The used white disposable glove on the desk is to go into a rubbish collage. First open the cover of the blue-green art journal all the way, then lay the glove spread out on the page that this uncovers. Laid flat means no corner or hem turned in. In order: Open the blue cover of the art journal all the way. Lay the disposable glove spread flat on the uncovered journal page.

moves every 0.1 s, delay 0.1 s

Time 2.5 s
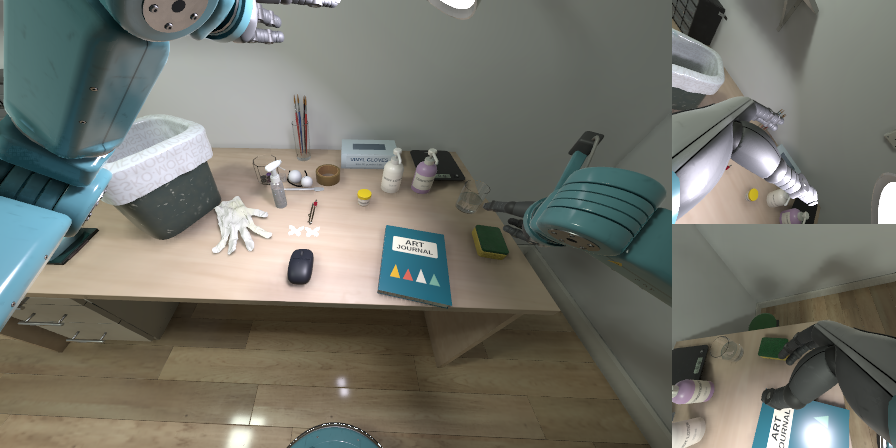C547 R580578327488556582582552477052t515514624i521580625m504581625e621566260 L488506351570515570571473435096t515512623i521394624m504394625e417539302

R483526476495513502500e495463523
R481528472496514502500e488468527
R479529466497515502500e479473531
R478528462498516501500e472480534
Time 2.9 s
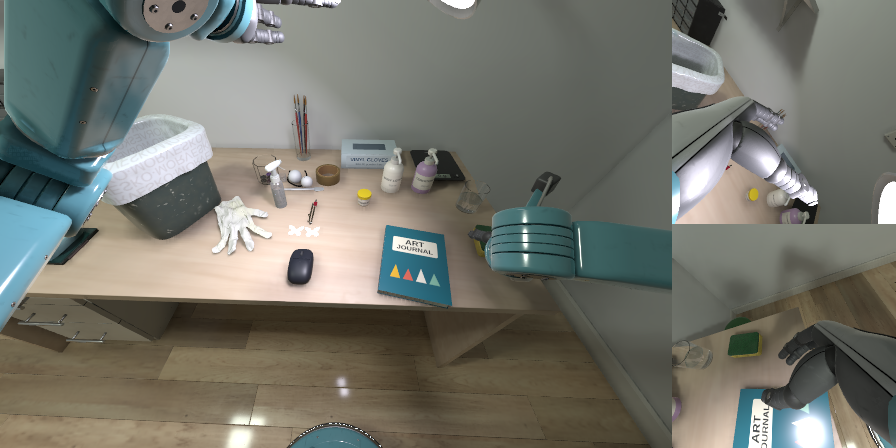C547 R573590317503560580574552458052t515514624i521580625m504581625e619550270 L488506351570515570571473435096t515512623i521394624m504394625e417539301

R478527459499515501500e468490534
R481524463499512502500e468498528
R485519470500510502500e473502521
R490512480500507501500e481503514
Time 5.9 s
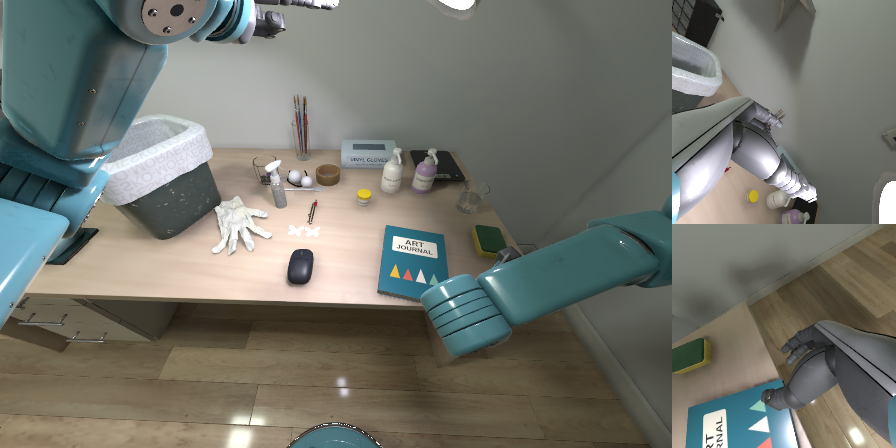C547 R563605300520560577561554442059t515513624i521594626m504581625e600544288 L487507351571515569570476433063t515507624i516401625m506456574e416539301

R499528512e493508504 L495503511508507511500t500488500i500512500
R498522510 L494505511508507512500t500495500i500506500
R497514510 L492506511507507513500
R496505509 L491508510506507514500t500493500i500507500m500500499
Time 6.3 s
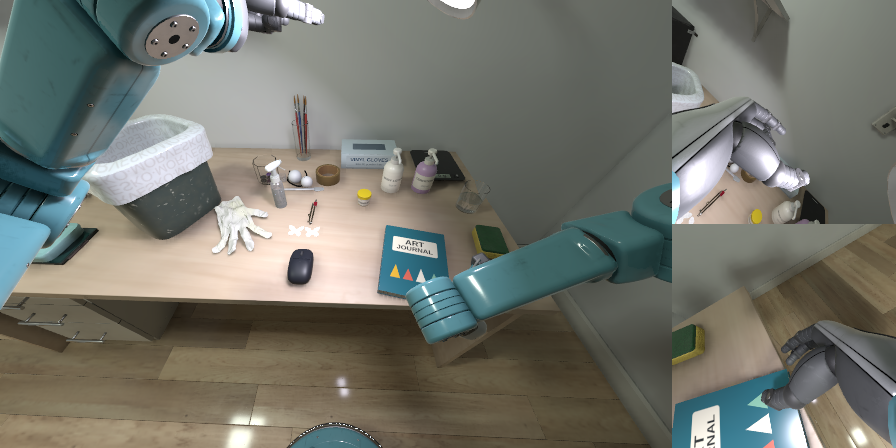C547 R563616305521560577561554442059t515513624i521594626m504581625e597546290 L486508355575520563565494425042t515493624i516415625m506456574e409541299

R496497508 L490511510505507514500t500498500i500502500m501500500
R497490505 L489514510505506514500t500496500i500505500
R496484505500499501500 L487516510504506515500t499500500i500498500m500500501
R492480507501498502500 L485518509503506515500e480500487
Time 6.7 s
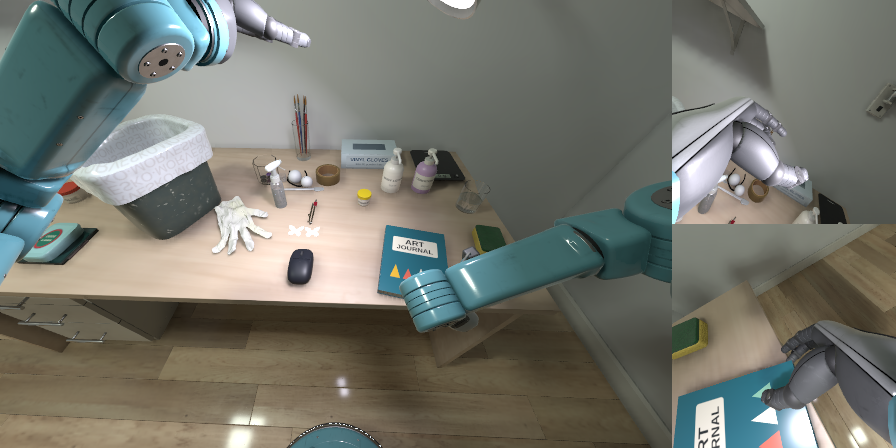C547 R561616308520560577561554442059t515513624i521594626m504581625e596545290 L482513360576530558557513419037t515489624i516419625m507456574e402543295

R487474509502497502500 L484520508503506515500
R483466510502495502500e490467505 L483522508502505515500t501500500
R479460510501492501500e486459505 L483524508500505515500t501500500
R474457511501490499500e479454504 L482525507500505516500
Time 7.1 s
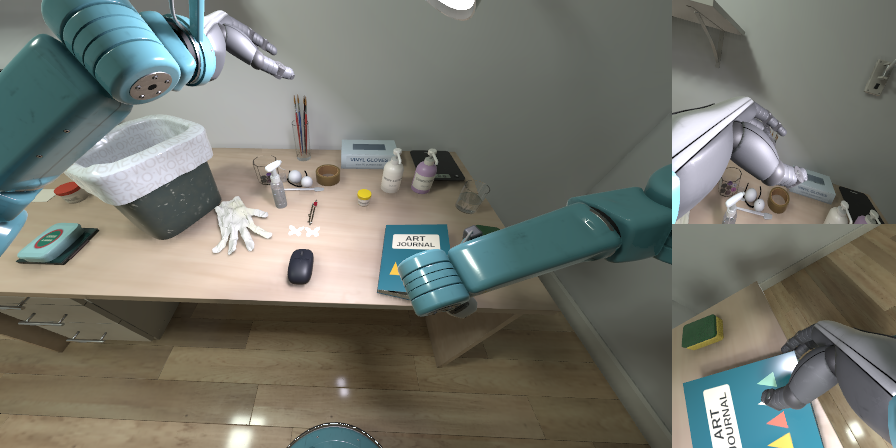C547 R556605312515559579562557446059t515513624i521594626m504581625e594537292 L475522363572544553545528416037t515489624i516417625m506456575e394544290

R468460510500488496500e472461505 L480526506499505516500
R463465510500486493500e467476507 L479529506498505516500
R461476508499486490500e463490510 L478531507498505515500
R463487507500486489500e459493509 L478532506497505515500
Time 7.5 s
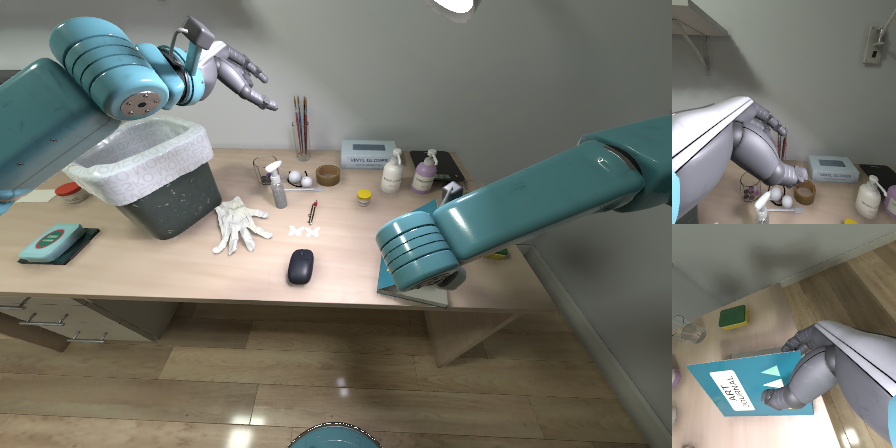C547 R543588317504558581574553458059t515513624i521594626m504581625e583522294 L467534366563561548531536412037t515489625i516417625m506456575e388545285

R466496505500485488500e459496507 L478534505496505515500
R470502504500485487500 L477533504496505515500
R474507504500486487500 L477536505496506515500
R476510505500487487500 L476537505495506515500
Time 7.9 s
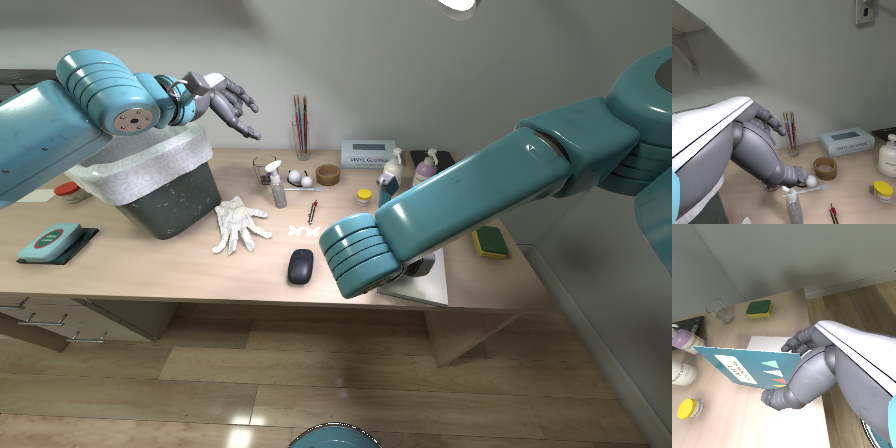C547 R528585319497559581589538475059t515513624i521594626m504581625e566520297 L457549368551576540516537409037t515489625i516417625m506456575e383545280

R478512505500487487500 L476537504494506515500
R481513506500487487500e475516502 L476538503494506515500
R484514507501487487500e483522503 L475539503494506514500
R485516507500487486500e486524503 L475540503494506514500
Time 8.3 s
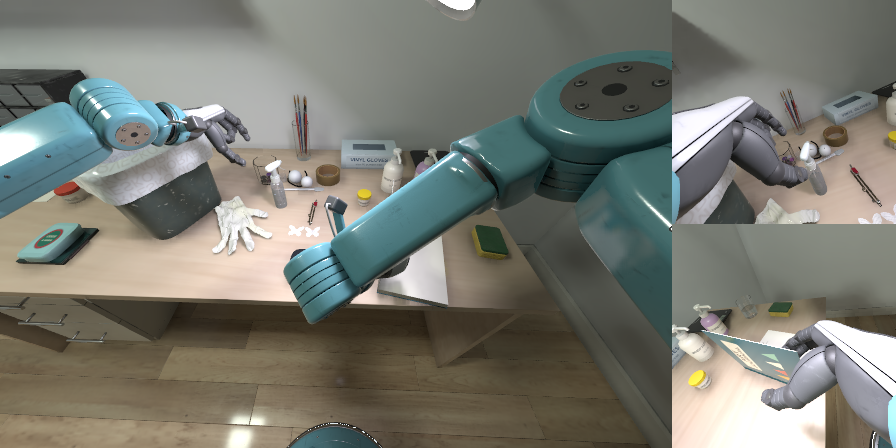C547 R518590321494560580598520493059t515513624i521594626m504581625e554524298 L446565369537588530500532405037t515489625i516417625m506456575e381546277

R485516507500487486500e485521501 L475539503493506513500
R485515507501487486500e485520500 L475540503493506513500
R486514507501487487500e487518499 L475540503493506513500
R487515506501487487500e488517499 L475541502492506513500
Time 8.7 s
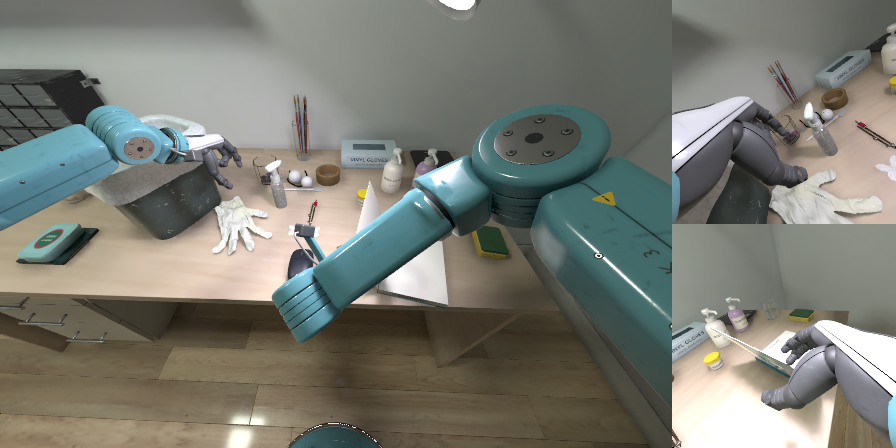C547 R512596324491561578599499512059t515513624i521594626m504581625e547533299 L434582370521596518486521403037t515489625i516417625m506456575e381547277

R488515506501487486500e488515498 L475539502492507512500
R489515505501487486500e489513498 L476538502493507511500
R489514503501487486500e491512498 L480533501494506510500
R490514502501487486500e490513497 L484527501495504508500
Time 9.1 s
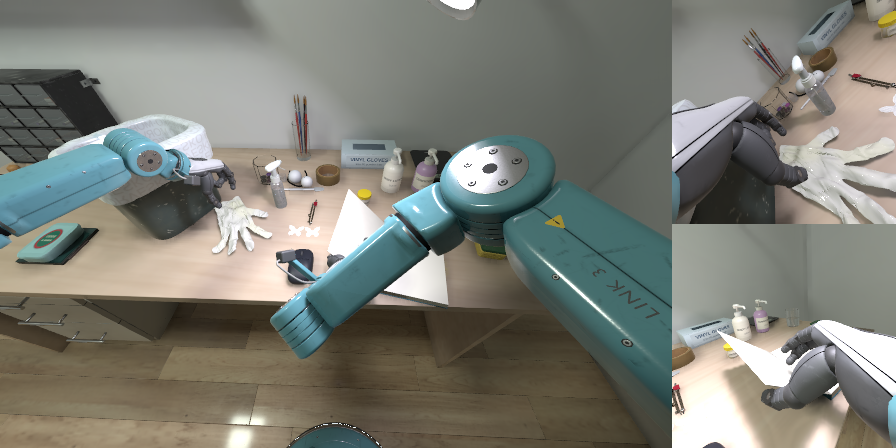C547 R506603327489563577593479530059t515513624i521594626m504581625e542540298 L423599371505600506474507404037t515489625i516417625m506456575e383550279

R491514502501488486500e493513497 L489517501497502505500
R491514502501488487500e495512498 L495508500499501502500
R492514501500487487500e496512498
R492514501500487486500e497511498
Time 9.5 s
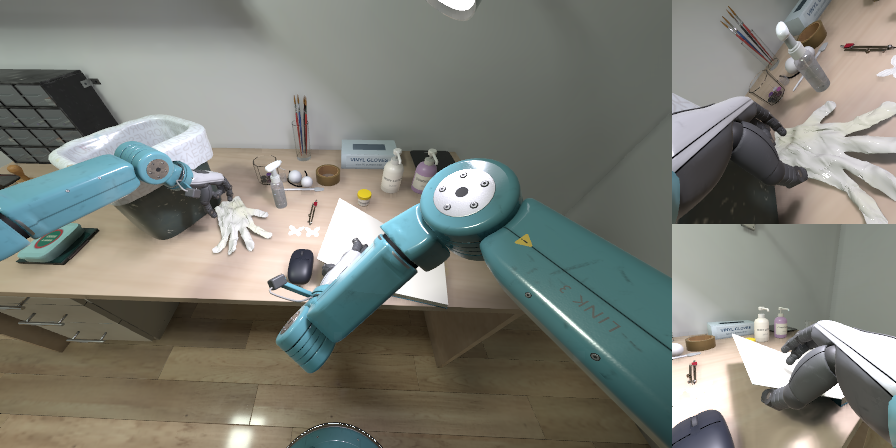C547 R502609328488564576580460545059t515513624i521594626m504581625e539545297 L418607371497600501470500405037t515489625i516417625m506456575e385552281

R492514501501487486500e497512498
R492514500501487486500e498512498
R493513499501488488500e500511498
R494510498501490489500e501511498
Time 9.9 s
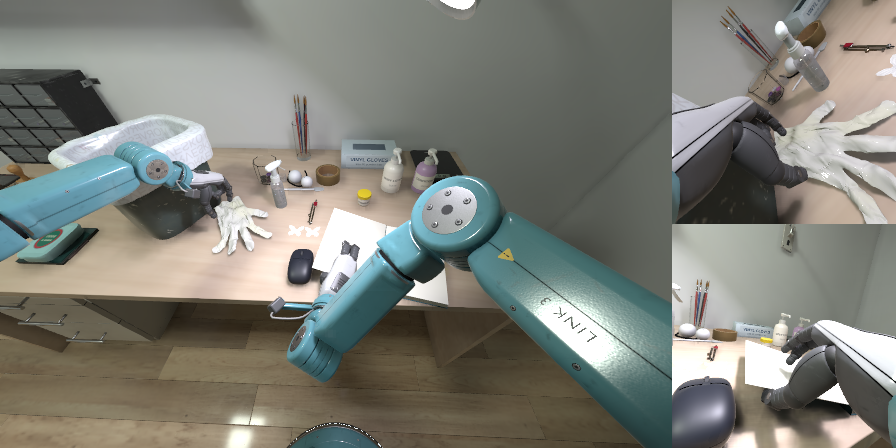C547 R499615328488566574560445558059t515513624i521594626m504581625e537550296 L418607370497600501470500405037t515489625i516417625m506456575e385552280

R494508495501492492500e501510499
R493505492500495494500e499509498
R493503489500497497500e495505497
R494503487e488500496 L500499500
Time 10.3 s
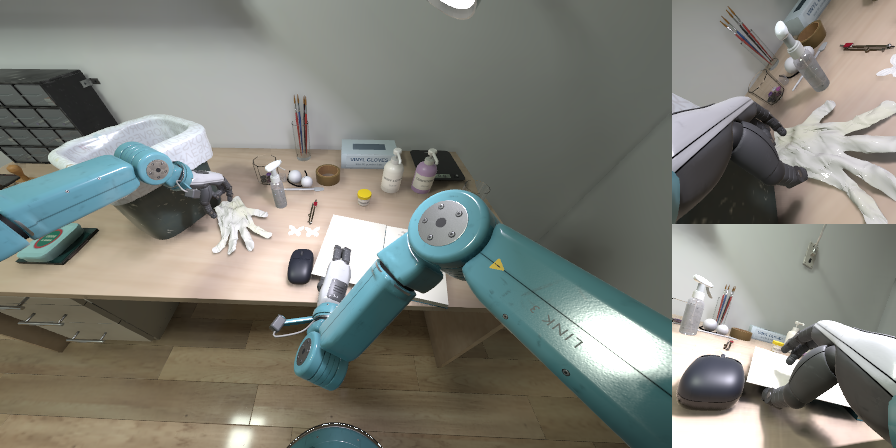C547 R496618326488567574545438564057t516516624i521594626m504581625e537554295 L418607370497600501470500405037t515489625i516417625m506456575e385552280

R497503489e487497497
Re493498498
hold
hold
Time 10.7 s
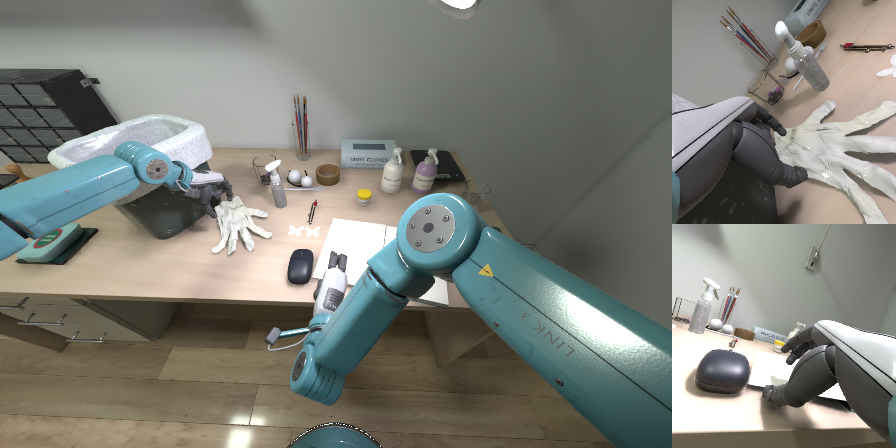C547 R494619322487566574544437564054t517518624i521594626m504581625e533554294 L418607370497600501470500405037t515489625i516417625m506456575e385552280

R500501500500500499500
hold
hold
L504509505500501500500
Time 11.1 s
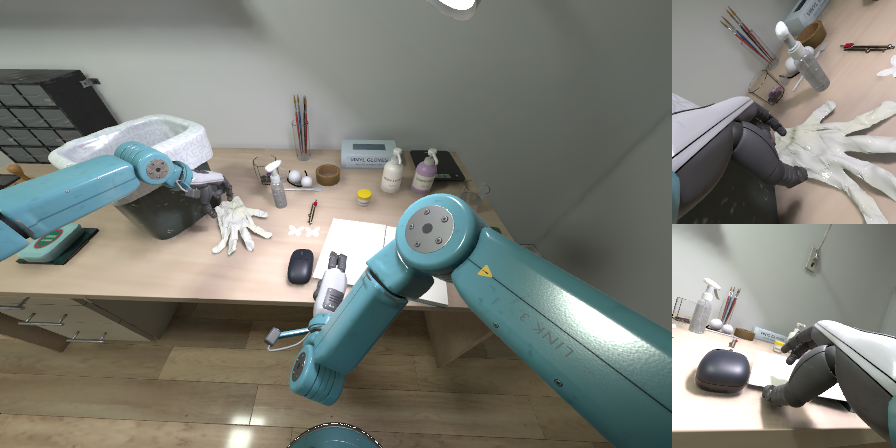C547 R494619322487566574543437564054t517518624i521594626m504581625e533554294 L418607371497600501470500405037t515489625i516417625m506456575e385552281

L507518509500502500500
L508525511
L507527511500501500500
L505525507
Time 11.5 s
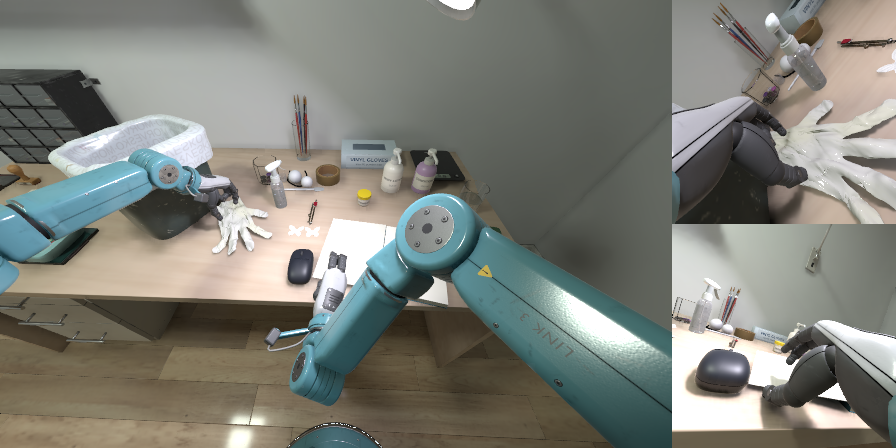C547 R494619322487566574543437564054t517518624i521594626m504581625e533554294 L420613374498600501468500405037t515489625i516417625m506456575e389555284

L502520503501501500500
L500514500
L499509500
L500505500
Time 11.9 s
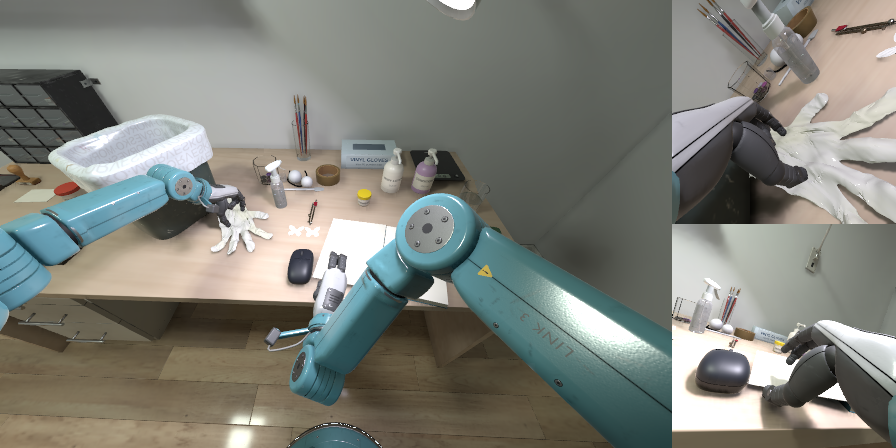C547 R494619322487566574543437564054t517518624i521594626m504581625e533554294 L422622375498600502467501406037t515489625i516417625m506456575e392559285

hold
hold
hold
R500488501e498486502 Lt500496500i500504500
R501474503499500501500e499472504 Lt500495500i500505500
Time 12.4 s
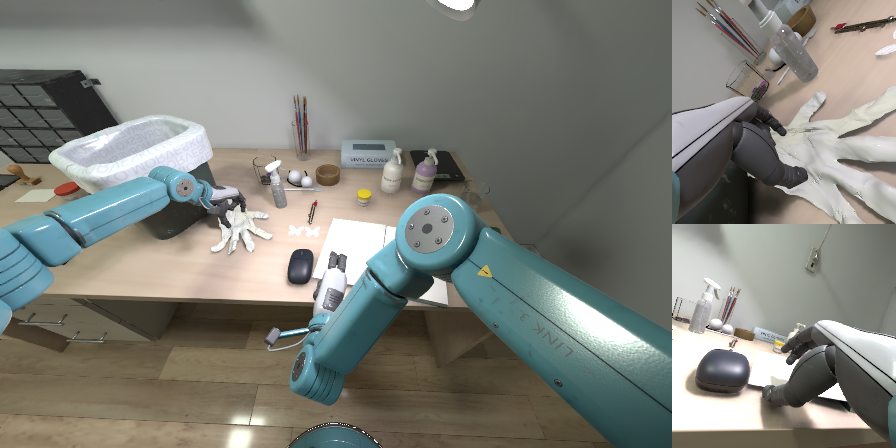C547 R494619322487566574543437564054t517518624i521594626m504581625e533554294 L422623376498600502467501406038t515490624i516417625m506456575e393560286

R507462509498502503500e517468510
R515458516495504506500e541474514 Li499505500e500497501
R525461524493506510500e559482514 Li500505500
R532465530492507512500e561476509 Lt500496500i500505500
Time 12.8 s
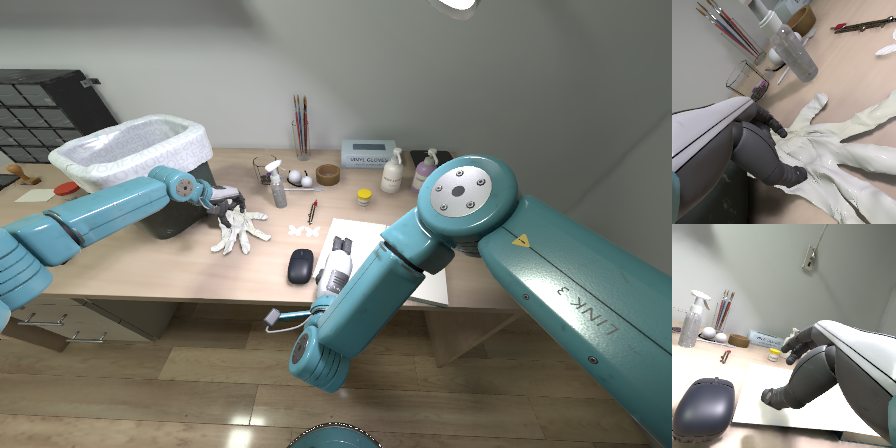C547 R497605325486569571548441566059t516514624i521594626m504581625e541542298 L422623375498600501467501406034t515488624i515422625m506456575e393559286

R536468531491507513500e559469503 Lt500495500i500505500
R537469530492506513500 Li500505500
R538471529492506512500 Li500505500
R540471528493506511500 Lt500494500i500505500
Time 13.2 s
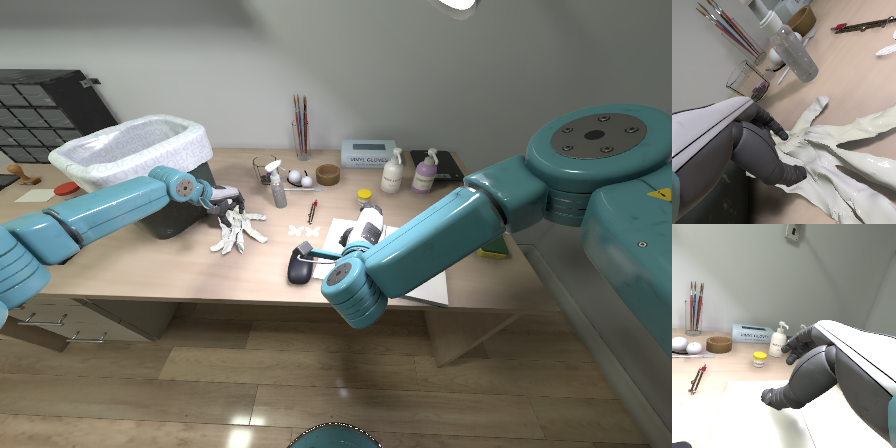C547 R512591337480574564563460566059t516514624i521594626m504581625e566531299 L422623375498600502467501406030t515487624i515427625m506456575e392558286

R541472526494505510500 Li500505500
R543473525495504509500 Lt500494500i500505500
R544475523496504508500 Lt500494500i500506500
R545476522498504508500 Lt500494500i500506500
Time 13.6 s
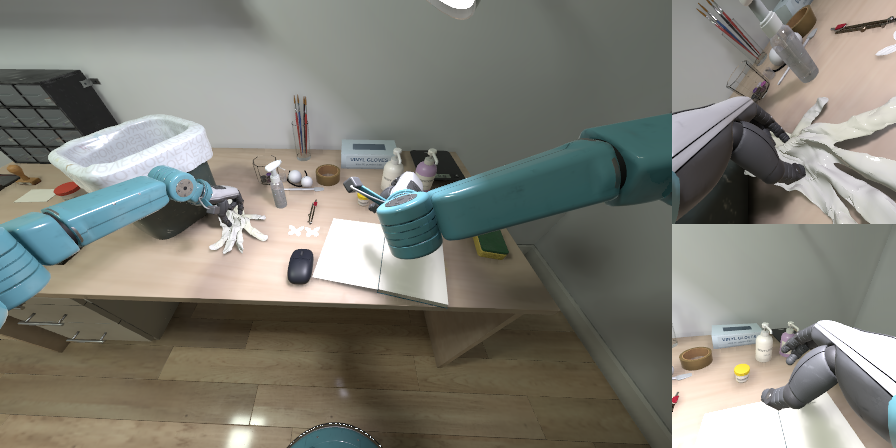C547 R529579348473576559573477564059t516514624i521594626m504581625e589522292 L422622376498600502467501406025t515484625i515432626m506456575e392558286

R546476521499503507500 Lt500493500i500506500
R548478519499502506500 Lt501493500i501506500
R548479517500501505500 Lt501492500i501507500
R549480516501501504500 Lt501492499i501507499
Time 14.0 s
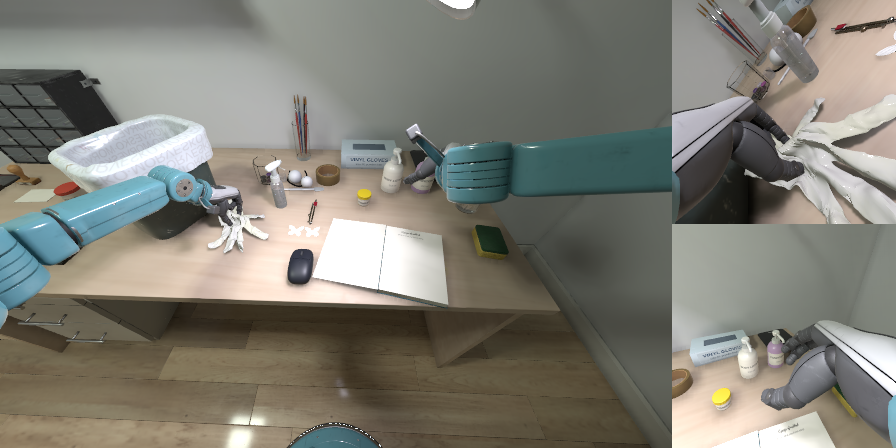C547 R548569356467575558577486562059t516514624i521594626m504581625e606520281 L422622376498600502467501406018t514480625i515439626m506456575e392558286

R550481515502500503500 Lt501491499i501507499
R551482513503499503500 Lt500492499i500506499
R551484511504498502500 Lt500493500i500504500
R549486509504498501500 Lt500493500i500504500
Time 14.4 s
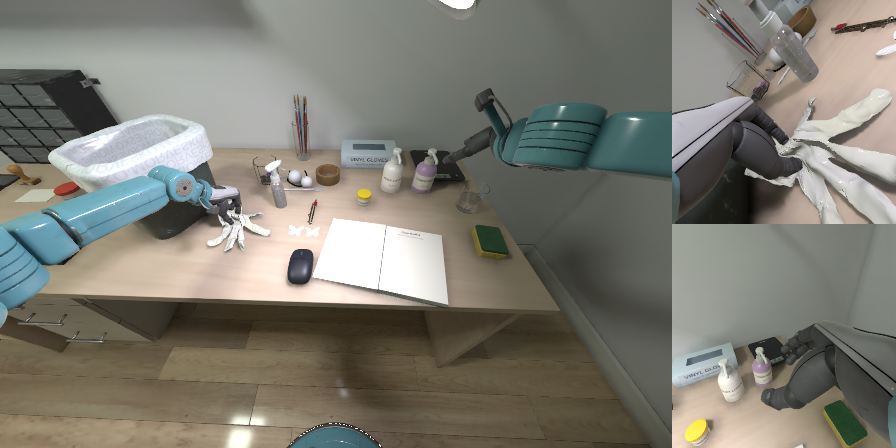C547 R569560362463571560578489562059t516514624i521594626m504581625e619522268 L422622375498600502467501406008t515475625i516447625m506456575e392558286

R541489507504498500500 Lt501492500i501505499
R531492506503499500500e508502484 Lt501491499
R517496504 Lt500490499
Lt500491499
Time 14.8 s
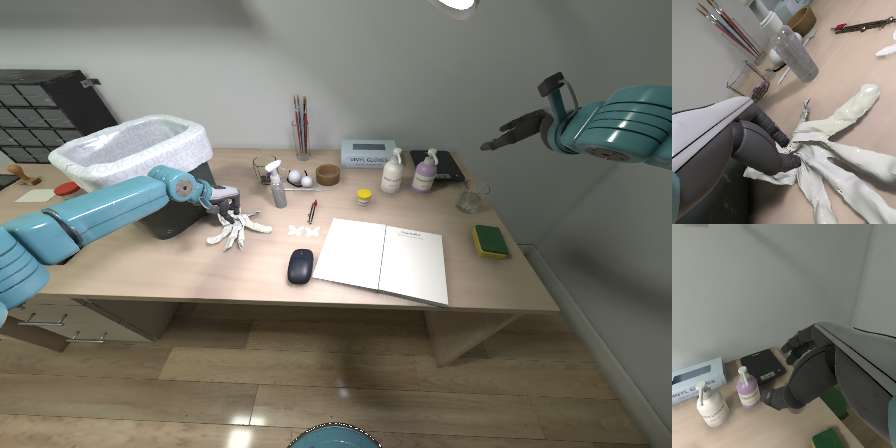C547 R587555365461568562576486563059t516514624i521594626m504581625e625525258 L422622375498600502467501406001t515470625i517452625m506456575e392558286

R500501500500500500500 Lt500492499
Lt500491499
Lt501491499
Lt501491499
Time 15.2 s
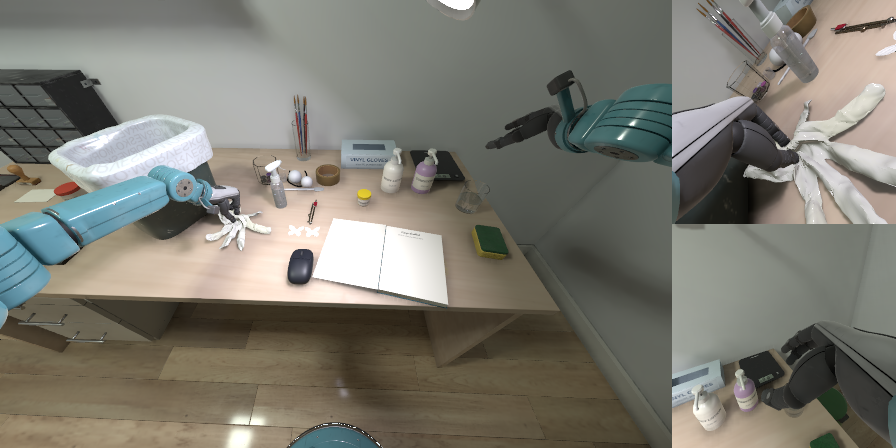C547 R588555366461567562576486563059t516514624i521594626m504581625e626525258 L422622376498600502467501406000t514465625i517451625m506456575e392558286

Lt501492498i500504499
R499501502 Lt501488496i501509497m500500498
Lt502483494i502515494m500500497
Lt502482494i503515494m500500497
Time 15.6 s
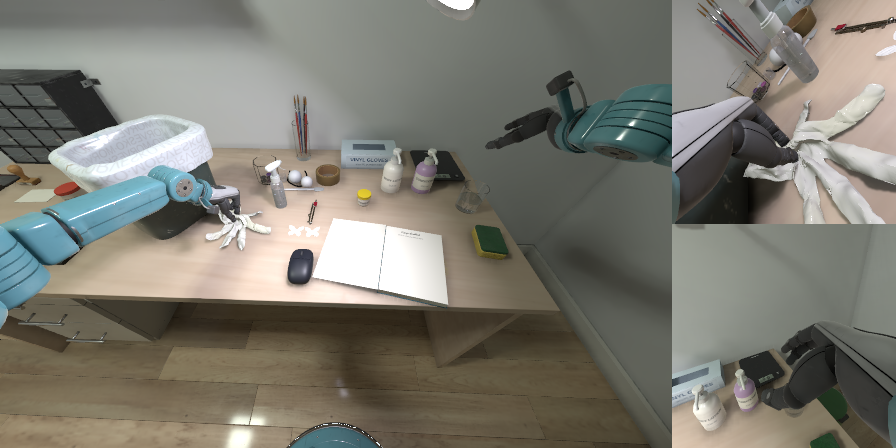C547 R588555366461568562576486563059t516514624i521594626m504581625e626525258 L422622376498600502467501406000t514463626i517449625m506456574e392558286

R499500501 Li503515494m500500497
Lm500500497
Lm500500497
Lm500500497
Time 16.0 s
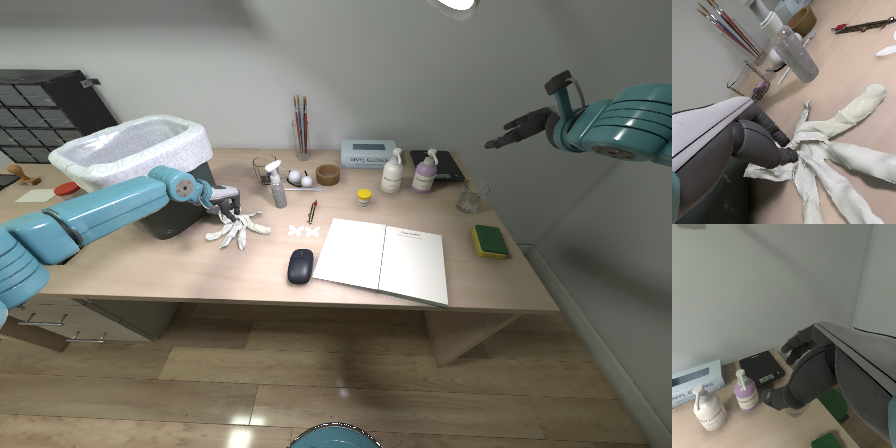C547 R588555366461568562576486563059t516514624i521594626m504581625e626525258 L422622376498600502467501406000t514463626i517450625m506456570e392558286

L500497503501500501500m500500497
L502487507504500501500m500500497
L504477512507500500500m500500497
L505473515509500500500m500500497
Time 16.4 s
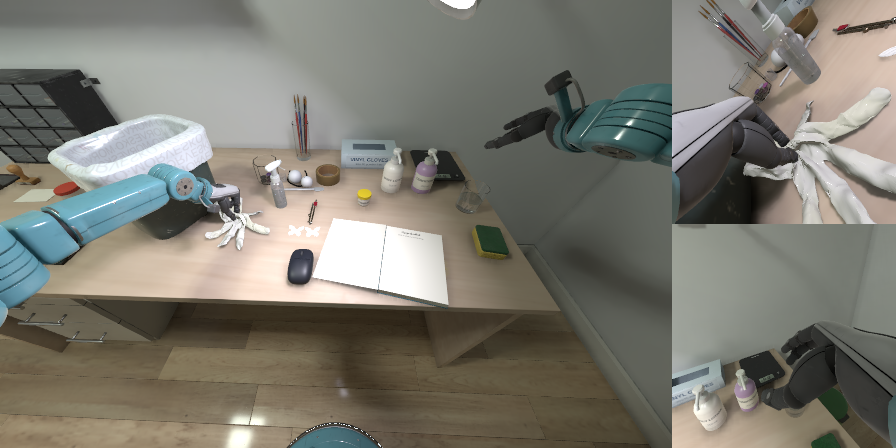C547 R588555366461568562576486563059t516514624i521594626m504581625e626525258 L422620377497600504467503406000t514463626i517450625m506456566e392558286

L506476519510500501500m500499498
L508482524511500501500
L509488527512500500500
L510492529513500500500
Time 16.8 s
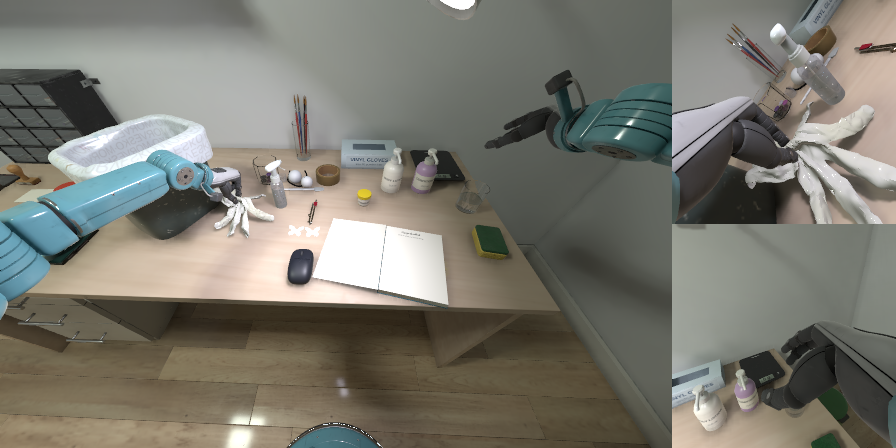C547 R588555366461568562576486563059t516514624i521594626m504581625e626525258 L425610385496598518467516407000t514463625i517450625m506455563e394556287

L510494529513500501500
L509494530513500501500
L509495528513500501500
L509496524512500501500
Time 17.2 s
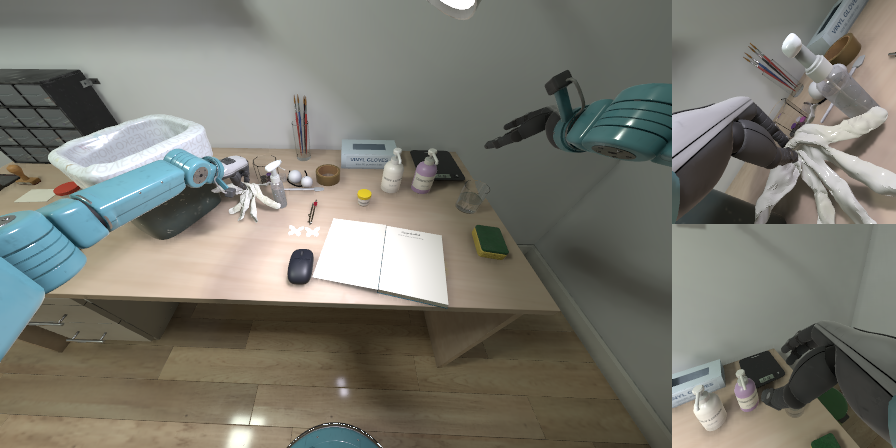C547 R588555366461568562576486563059t516514624i521594626m504581625e626525258 L429607398496593536467532411000t514463625i517450625m506455563e402558292

L507497516508500500500
L503499508
hold
L499500500
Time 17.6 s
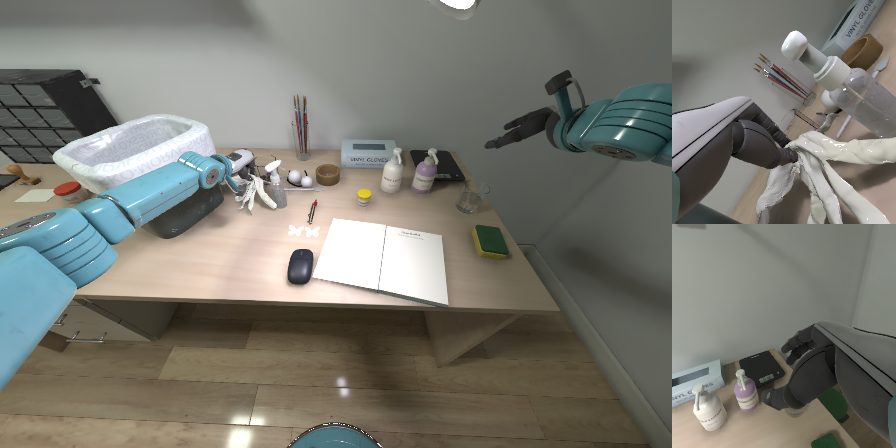C547 R588555366461568562576486563059t516514624i521594626m504581625e626525258 L431606406495589546467542416000t514463625i517450625m506455563e408560295

hold
hold
hold
hold
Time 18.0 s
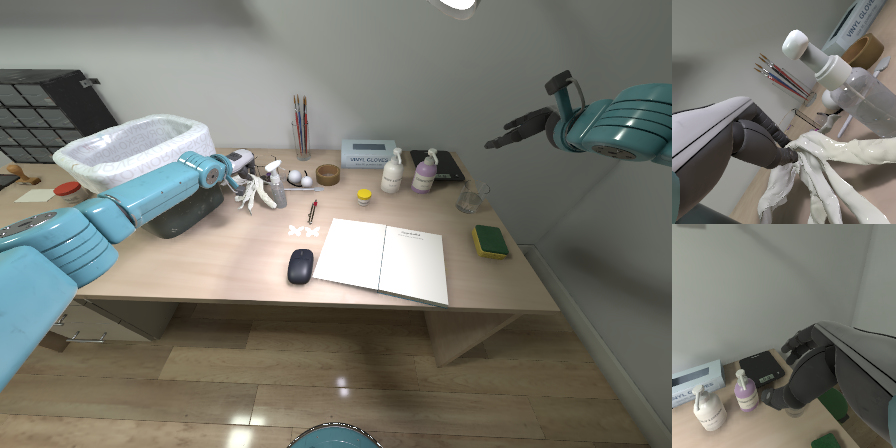C547 R588555366461568562576486563059t516514624i521594626m504581625e626525258 L431605406495588546467542416000t514463625i517450625m506455563e408560295

hold
hold
hold
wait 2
L503491493
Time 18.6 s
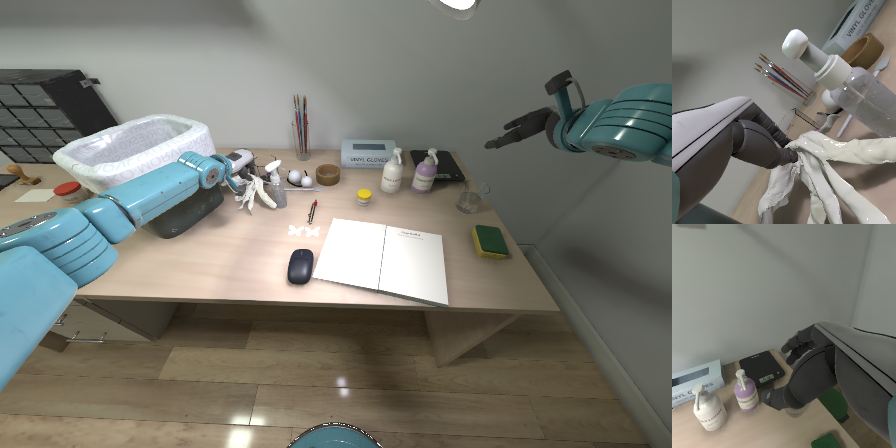C547 R588555366461568562576486563059t516514624i521594626m504581625e626525258 L431606406495589546467542416000t514463625i517450625m506455563e408560295

L506482487499501501500
L506477484e478490491
L506479485499501500500
L504488490499501500500
